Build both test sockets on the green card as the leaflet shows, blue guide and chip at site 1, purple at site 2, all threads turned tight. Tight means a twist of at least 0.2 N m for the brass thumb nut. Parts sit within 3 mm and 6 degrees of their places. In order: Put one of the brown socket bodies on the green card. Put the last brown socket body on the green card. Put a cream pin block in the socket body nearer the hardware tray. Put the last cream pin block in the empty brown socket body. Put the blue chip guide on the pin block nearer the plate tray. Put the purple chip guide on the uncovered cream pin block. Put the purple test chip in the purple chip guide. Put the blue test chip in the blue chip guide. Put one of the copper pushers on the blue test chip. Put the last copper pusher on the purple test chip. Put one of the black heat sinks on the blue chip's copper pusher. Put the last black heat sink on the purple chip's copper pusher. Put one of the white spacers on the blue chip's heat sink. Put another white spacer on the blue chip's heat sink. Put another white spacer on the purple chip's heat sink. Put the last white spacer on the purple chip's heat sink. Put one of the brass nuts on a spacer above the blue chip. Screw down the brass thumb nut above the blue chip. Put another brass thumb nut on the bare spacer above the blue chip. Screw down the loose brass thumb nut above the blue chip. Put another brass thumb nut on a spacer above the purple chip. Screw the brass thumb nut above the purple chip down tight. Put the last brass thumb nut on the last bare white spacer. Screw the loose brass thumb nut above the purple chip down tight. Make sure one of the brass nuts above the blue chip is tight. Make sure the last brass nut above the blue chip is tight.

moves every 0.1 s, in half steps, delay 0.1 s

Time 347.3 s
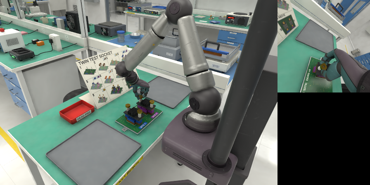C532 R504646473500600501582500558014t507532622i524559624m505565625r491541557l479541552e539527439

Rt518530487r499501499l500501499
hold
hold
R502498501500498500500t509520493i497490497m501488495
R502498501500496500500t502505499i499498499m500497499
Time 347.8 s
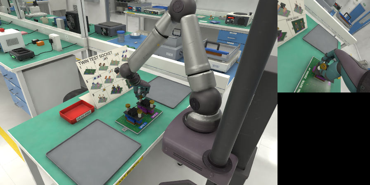C532 R504646473500600501565499576016t512532623i524560625m505564625r490542556l478542551e542525437

R502498501500496500500t500499500i500502500m500501500
R502500501500494500500t500497500i500504500m500503500
Rt501493500i500507500m500506500r500500501l500499501
R502500501500494500500t503489500i500511500m501511499r500500503l500500503
Rt503491501m501507500r500499504l500499504
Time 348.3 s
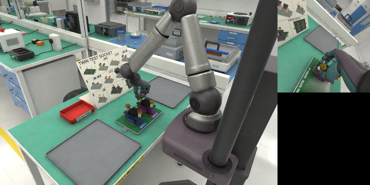C532 R504646473500600501562499578027t512526623i525566625m504569625r490542557l478542551e542525437

R503498499t502496501i499505501m501502500r500499507l501498506
hold
Rt501501500m501499500r500499505l500500502
Rr500500502l500500502
hold
R501486498499498502500r500500501
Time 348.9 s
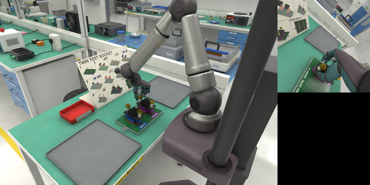C532 R504646473500600501561499579038t515520624i524573626m506574625r490540565l478540558e542525436

R501460498499496502500
R492440487500488500500
R477432464500476500500
R457446440500466500500l501499500
R441466420500460500500
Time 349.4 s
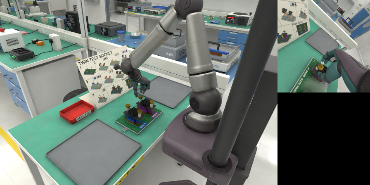C532 R503638471500600501556499583038t515520624i524573626m506574625r490540566l478540559e546521431

R434490411500458500500
R433512408500458500500
R444532423497462501500
R464550447497468501500
R484558473497478501500
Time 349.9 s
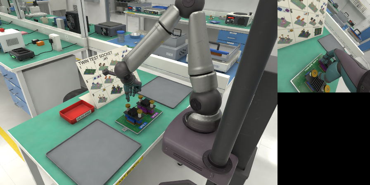C532 R490636454500600501530499595038t515520624i524573626m506574625r490540566l479539559e544519426

R495552490
R501536498
hold
R503506499
hold
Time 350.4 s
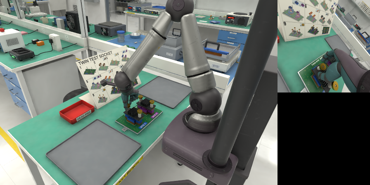C532 R487645451500600500521500598038t515520624i524573626m506574625r490540566l479539559e537523430

hold
R502498501502502501500t500511500i500487500m500488500
R504498501502504501500
R504498501500506500500t500511500i500487500m500488500
R503500499500506500500t500503500i500496499m500499499
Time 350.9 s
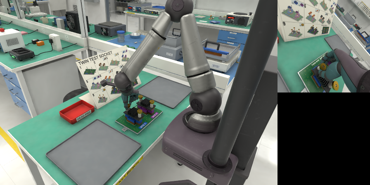C532 R487645451499600501522500597020t515529624i524563626m507565626r490540566l479539559e537523430

R503500499500506500500t501511496i499493497m499494496r500500498l500501499
R503500497500512500500t503524491i498488495m499488494r500500497l500500498
R503500499500538500500t503527489i497486495m499485494l501500497
R502498501500570500500t502523492i497488496m500487495r500500497l501501497
R502498501500594500500t503525490i497486495m499485494r500500497l501501497
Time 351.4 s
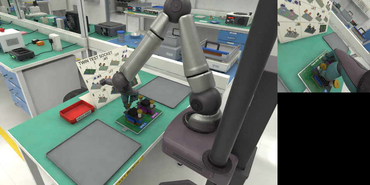C532 R487646451499600501534500594017t514531624i524561625m506565625r490540564l479539557e535524431

R504498499498604499500t506529488i497485494m499482492r500500497
R505498498498608499500t510531486m498481491r500500497l500500498
R507498498498608499500m499481491r500501497l500500498
R508498496498610499500t516529488l500500498
R508498496498606499500t518528488i497488495r500501498l500501498
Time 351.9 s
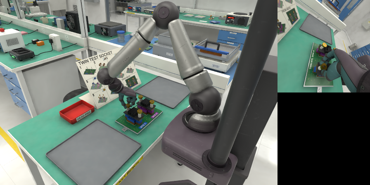C532 R487646452499600501588500548014t505533622i524558624m506566626r490540559l479540553e527531436

R506498494498588499500
R503498499500470500500t521528488i497490496r500501498
hold
Rt524529488m499480491r500501499l500501499
Rt520529487i496488495m499481491r499501499
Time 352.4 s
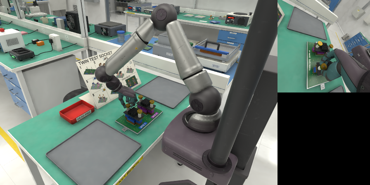C532 R487646452499600501593500537014t508532623i525558625m506565625r490542557l478541551e526533438

hold
R502498501500500500500t510515495i497493497m500490496
R502498501500498500500t499500500i501500500m501500500r501499500
R502498501500496500500t500498500i501502500m501502500l500499501
Rt500496500i501504500m501504500
R503498499500496500500t503490500i501513500m501510499r500499502
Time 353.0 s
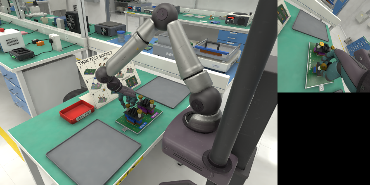C532 R487646452500600501591500541018t508530623i526559625m505567626r490541556l478542551e526533437

R503500499499494502500t506489500i499516500m501511499r500499504l500500501
Rt505493501i498510500m500505500r499499507l501498505
Rm500499500l501499504
R502498501t502501501r500500504
Rm500498500r500500502l500500502
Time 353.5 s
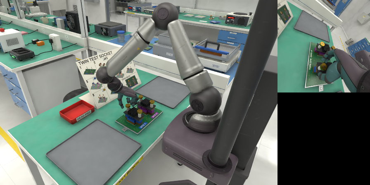C532 R487646452499600501590501544041t514519624i524574625m506576625r490540563l478539555e526532437

Rr500500502
Rr500500502l500500502
R502496501500498500500t500499500
R503474499500494500500l500500502
R505450498500484500500
R520436486500462500500l501500501
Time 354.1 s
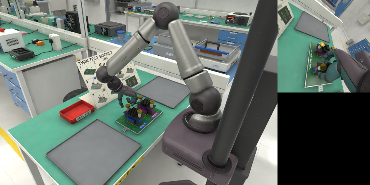C532 R487644452499600501589501546039t515520624i524574625m506574625r490540566l478540559e527532437

R537436473501440498500
R556454456501424498500
R565476447501418498500l500499500
R571504444501416498500
R567524447499418497500
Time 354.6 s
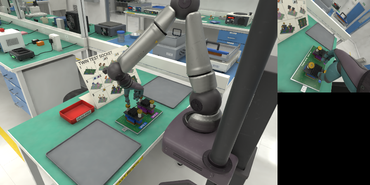C532 R497634444499600501555500583039t515520624i524574625m506574625r490540566l479539559e544518422

R551544463499430497500
R531554477499446497500
R514552490500466500500
R504542495
R503526497
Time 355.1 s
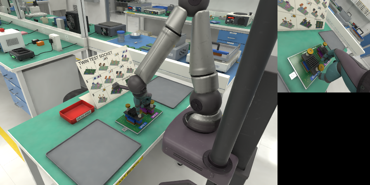C532 R503643439501600500522499598039t515520624i524574625m506574625r490540566l479539559e546517420

R503512499
hold
R502500501500500500500
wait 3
R502498501500502500500t500506500i499495500m500495500
R502498501500504500500t500512500i499489500m500489500
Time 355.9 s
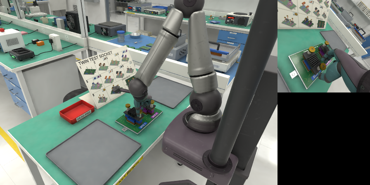C532 R503646439500600500521500598039t515520624i524574625m506574625r490540566l479539559e543518422

R502498501500506500500t500512500i500489500m500488500
R502498501500506500500t500511500i500489500m500489500
R502498501500506500500t501504499i500501500m500499499
R501500498499512502500t502516494i499496498m500495496r500501498l500501498
R500500500499538502500t504527489i498491496m499490494r500500497l501500497
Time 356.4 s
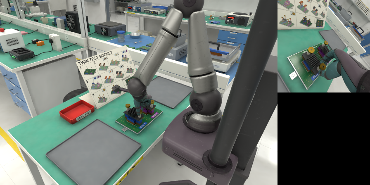C532 R503645439501600500525500597021t514529625i524564625m506564626r490540566l479539559e543518422

R502498501500570500500t504530487i498487495m499486493r500500497l501501497
R501498503500594500500t505530487i498486495m499485493r500500497l501501498
R503498503500606500500t508529487r500500497l500500498
R504498501500608500500t511529487r500500497l500500498
R506498502498606499500t513529487i497489496m499483493r500500497l500500498
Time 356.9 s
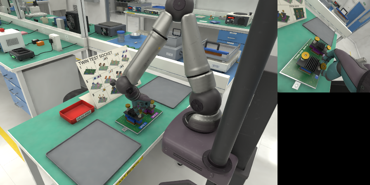C532 R503646439500600501570500571016t508532623i524561624m506566625r490540561l479540555e537522427

R507498498499586497500i498491497m499482492r500500497l500501498
R504498499500500500500
Rt512529487i498492497m500480491r500501498l500501498
R503498499
hold
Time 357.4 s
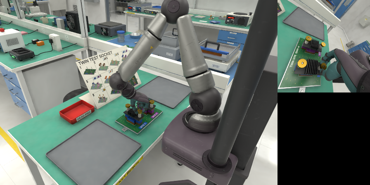C532 R503646439500600501585500552016t513533623i524561624m506567625r490541558l478541552e534525430

Rt509528488i497490496m499481492r499501499l500501499
Rt509527489m498482492
Rt504513496i499495499m499491497
R502498501500498500500t500499500i501500500m501500500r501499501l500499501
R503498499500496500500t500498500i501503500m502502500
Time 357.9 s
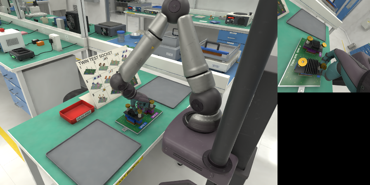C532 R503646439500600501584500555017t513532623i524561624m505567625r490542556l478542551e534524430

R502498501500494500500t501496500i500505500m501504500
R503500499499494502500t501490500i500510500m500508499r500500502l500500501
R503500499499494502500t502490501i499509501m500508500r499499502l500500502
R504500499t501493501m500502500r499500504l501498505
Rr500500504
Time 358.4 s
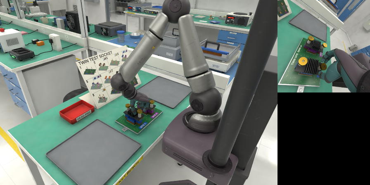C532 R503646439499600500582500558037t514521624i524572625m507576625r490540559l478541553e534524430

Rt501500500r500500503l500500503
Rr500500502l500500502
Rr500500502
Rr500500502l501499502
R502494501t500492500i500508500m500507500r500500502
R503474499t500489500i500512500m500511500r500500502
R503450499i500510500
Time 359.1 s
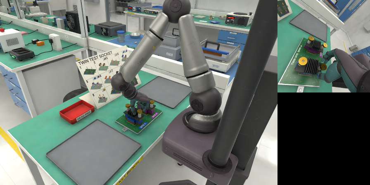C532 R503646439499600500581500558040t515519624i524574625m507575625r490540565l479539559e535524429

R503426499
R503414499
R502410501
R503412499
R500422500
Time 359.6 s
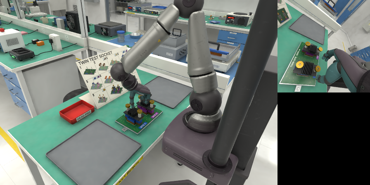C532 R503632439499600500581501558059t515510624i524584625m507584625r490540566l479539559e544518421

R503438499
R503462499
R502480501
hold
R502498501
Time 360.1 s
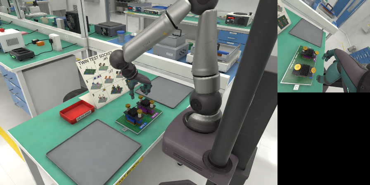C532 R503620439499600500581501558059t515510624i524584625m507584625r490540566l479539559e551514414

hold
hold
hold
hold
hold
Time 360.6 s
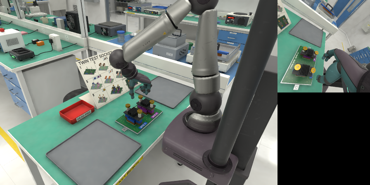C532 R503620439499600500581500558059t515510624i524584625m507584625r490540566l479539559e551514414

hold
hold
hold
hold
hold
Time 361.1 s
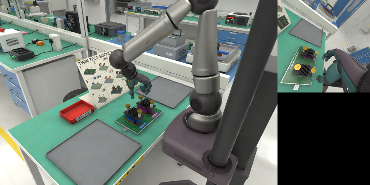C532 R503620439499600500581500558059t515510624i524584625m507584625r490540566l479539559e551514414

done
